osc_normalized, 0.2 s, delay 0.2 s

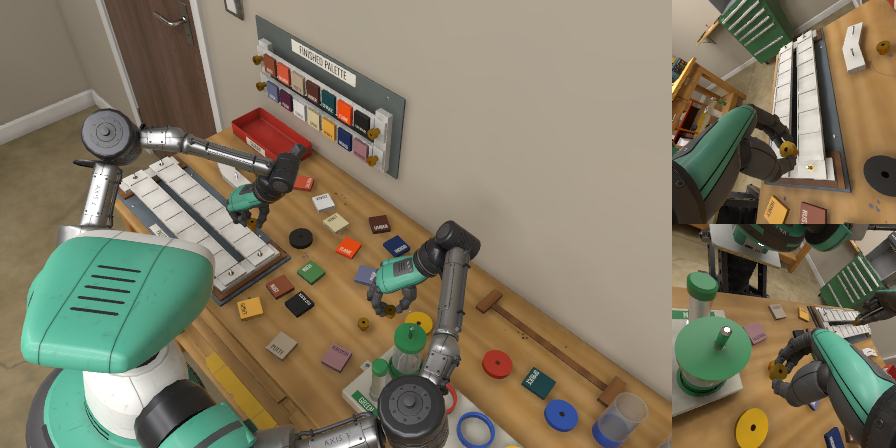R 529 -141 113, 0 1 -100, -71 70 1, 16, tips 15 32 124, 24 65 125, 6 61 124, -10 43 56, -22 42 51. L 455 226 135, -1 0 -100, 42 -91 0, 16, tips 15 -32 124, 23 -63 125, 6 -63 125, -10 -43 56, -22 -42 51. Base. Camera 27 -537 1042, 45 51 -73, 74 -67 -1

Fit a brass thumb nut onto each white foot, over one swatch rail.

[0.000, 0.000, 0.000, 0.000, 0.000, 0.000, 1.00, 0.000, 0.000, 0.000, 0.000, 0.000, 0.000, 0.000, 0.000, 0.000, 0.000, 0.000, 0.000, 0.000, 0.000, 0.000, 0.000, 0.000, 0.000, 0.000, 0.000, 0.000, 0.98, 0.000, 0.000, 0.000, 0.000, 0.000, 0.000, 0.000, 0.000, 0.000, 0.000, 0.000, 0.000, 0.000, 0.000, 0.000, -0.040, 0.188, 0.001]
